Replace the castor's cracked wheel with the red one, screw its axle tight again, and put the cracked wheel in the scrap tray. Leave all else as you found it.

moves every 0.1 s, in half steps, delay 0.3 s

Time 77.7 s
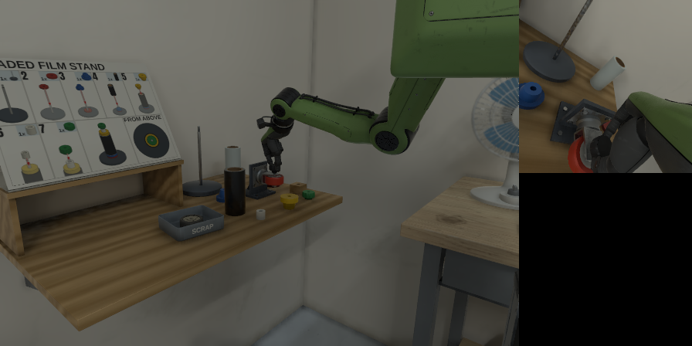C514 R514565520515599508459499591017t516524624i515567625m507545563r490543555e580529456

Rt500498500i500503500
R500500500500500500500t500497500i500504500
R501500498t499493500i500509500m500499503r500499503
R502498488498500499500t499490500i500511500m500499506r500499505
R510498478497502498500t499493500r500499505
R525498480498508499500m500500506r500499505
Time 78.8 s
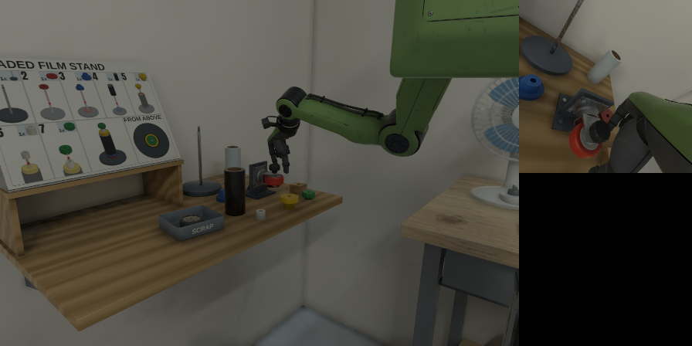C514 R520564516516599507464499593036t515512624i514583625m507544572r490541564e585530455

R460500473500480500500
R447502493500482500500i503498500
R450504520i503503501
R467506539498498499500i502507501
R496502544500508500500i500508501
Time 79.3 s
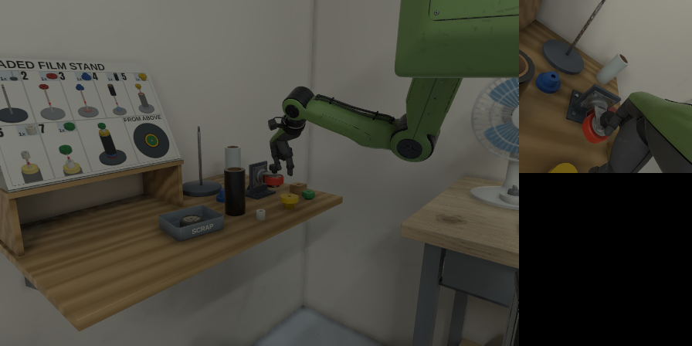C514 R519564508515598508455499589032t515512624i515575625m507543574r490540566e589532451

R520500539500514500500i499507500
R537498520500518500500i499504500
R544498504500516500500i497500500
R539500480500510500500i498496500
R527500465500502500500i498493500
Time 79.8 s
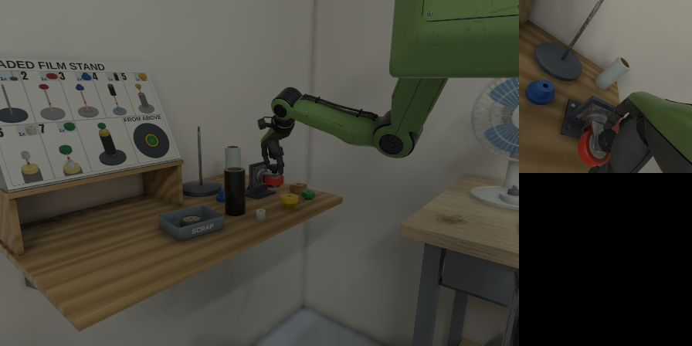C514 R515565516516598507459500591037t515512624i518585626m507543574r490540566e582530454

R503500458500490500500i499493500
R480498459500482500500i501490500
R458498472500480500500i503490500
R443502491500480500500i503495500
R448504519i502502501
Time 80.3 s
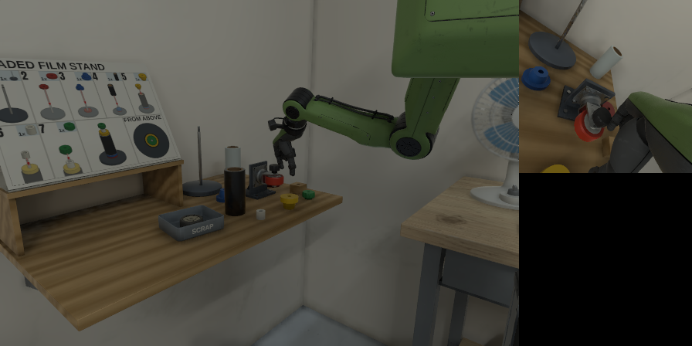C514 R523565511516598507461500592038t515512624i512586625m507543574r490540566e590531453

R470506538500498500500i501506501
R499502543500508500500i500507501
R521500537500516500500i499508500
R540500522500518500500i498506500
R547500506500518500500i498501500
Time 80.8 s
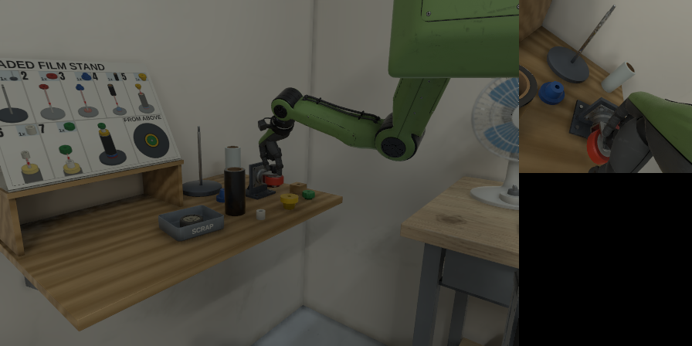C514 R513565512515599508453500588032t515512624i517575625m507543574r490540566e583532452

R542500482i498497500
R528500463500502500500i498494500
R504498456500490500500i499493500
R480498459500482500500i501491500
R459498475500480500500i503491500
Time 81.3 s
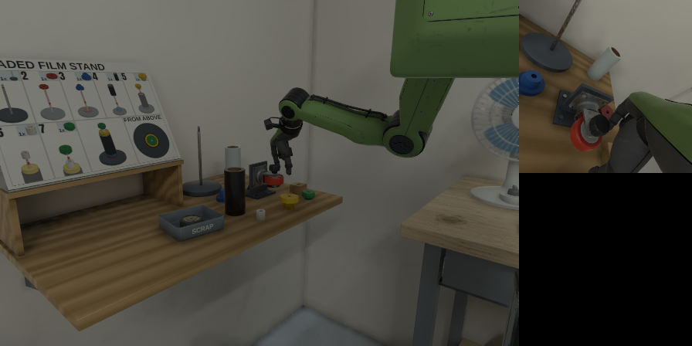C514 R522565514516599507464499593039t515512624i514588625m507543574r490540566e587530454

R446502495498482499500
R451504518i502503500
R468506537500498500500i501507501
R496502544500508500500i500508501
R520500539500514500500i499510501
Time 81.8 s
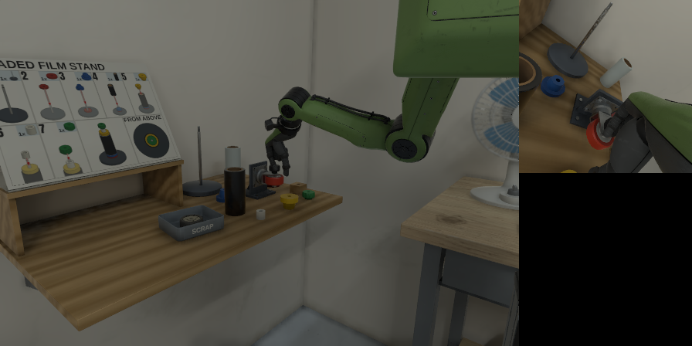C514 R516564508515598508453500588031t515512624i515573625m507543574r490540566e587532451

R540500522500518500500i498508500
R548500504500518500500
R542500482i498498500
R527500465500500500500i498495500
R503500458500490500500i499494500
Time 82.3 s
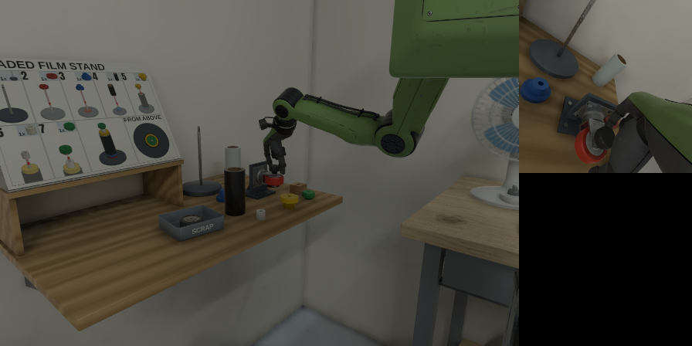C514 R517565516516599507461500592038t515512624i516588625m507543574r490540566e583530454

R479498461500484500500i501491500
R459498475500480500500i503491501
R445500492500480500500i503497501
R449504517
R468506537498498499500i501506501
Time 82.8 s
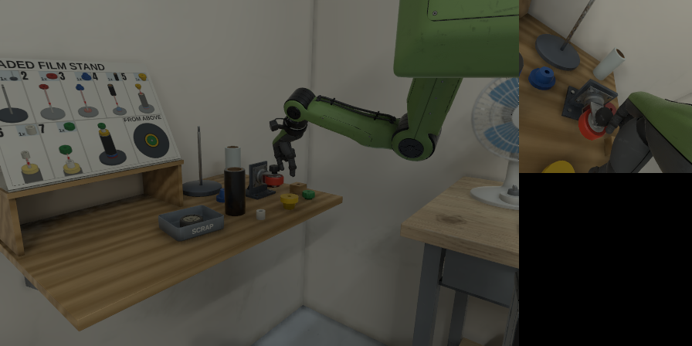C514 R522565509515599508458499591034t515512624i513578625m507543574r490540566e590531452

R496502544500508500500i500508500
R517500539500514500500i499509500
R522500526500512500500i498508500
hold
Ri498500499
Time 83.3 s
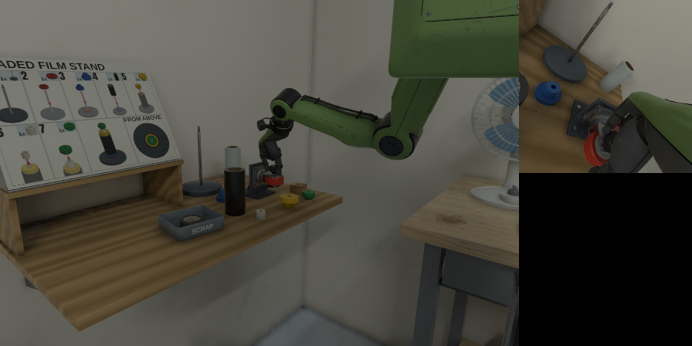C514 R513565514515599508455500589034t515512624i518579626m507543574r490540566e582531453

Ri498498499
R498498499
Ri499497500
R506498497500502500500i500496500
R518498496500506500500
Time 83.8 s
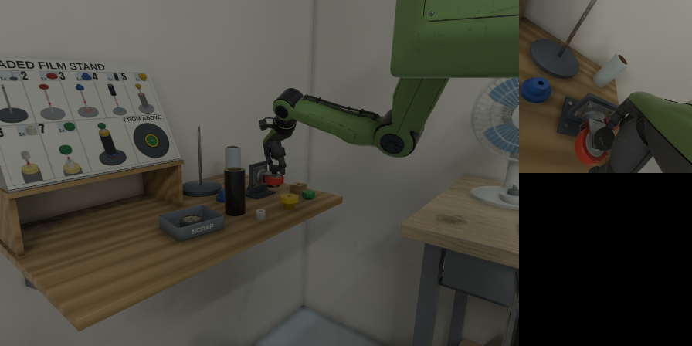C514 R516565517516598507459500591037t515512624i514585625m507543574r490540566e582530454

R525500491500508500500i501495500
R527500485500506500500i501493500
R523500479500504500500
R516500472500500500500i501490501
R504500468500494500500i502489501
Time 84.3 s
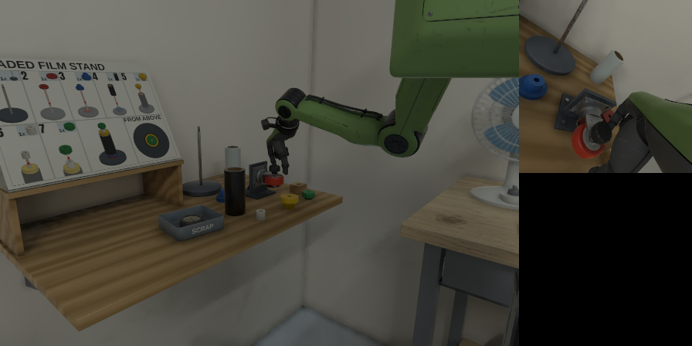C514 R519565516516599507462500593038t515512624i514587625m507543574r490540566e585530455

R493500468500490500500i503490500
R481500473500488500500i503492500
R471502482500486500500i503497500
R468504491498488499500i502502501
R471504502498490499500i501505501
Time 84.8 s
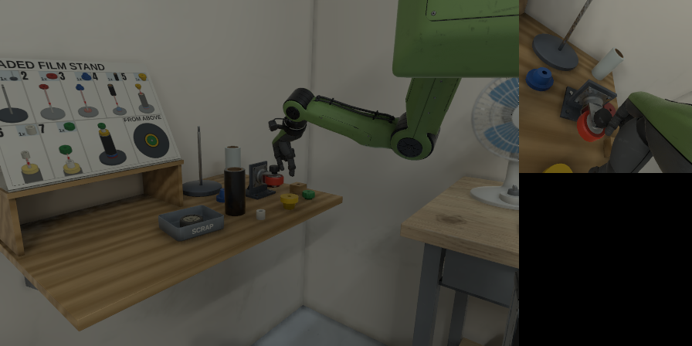C514 R522565510515599508460499592032t515512624i514575625m507543574r490540566e590531452

R475502511i500507500
R480500519i499508500
R488500525i499510500
R497500530502504501500i498513500
R508500530502508501500i498513500
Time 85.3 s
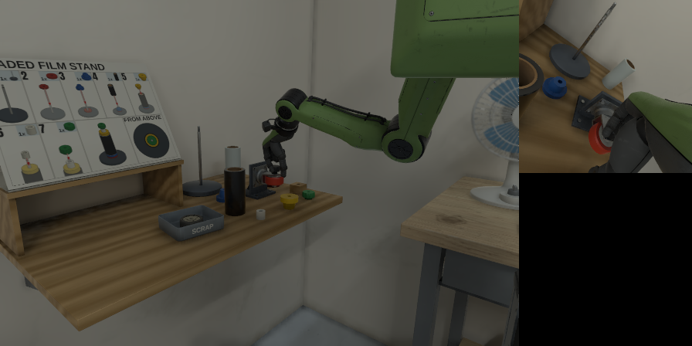C514 R515565509515598508453500588030t515512624i517572625m507543574r490540566e585532451

R521500528500512500500i497512500
R529500521500514500500i497506500
R532500509500512500500i497500500
R526498494500510500500i498497500
R521498487i500494500
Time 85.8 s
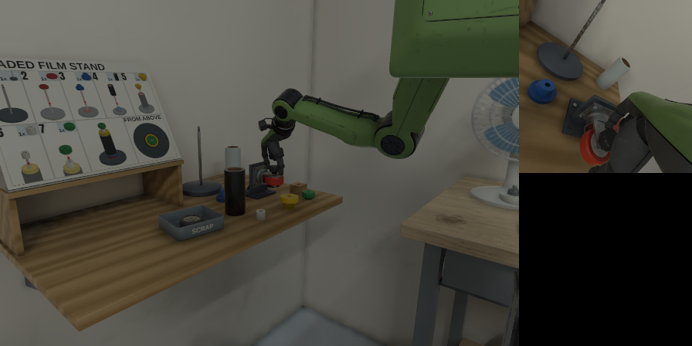C514 R515565515515599508458500591038t515512624i516588625m507543574r490540566e582531453

R515498481i501494500
R512500475498498499500i502491501
R503500470500494500500i503489501
R493500468500490500500i503489501
R479500472500486500500i504489500
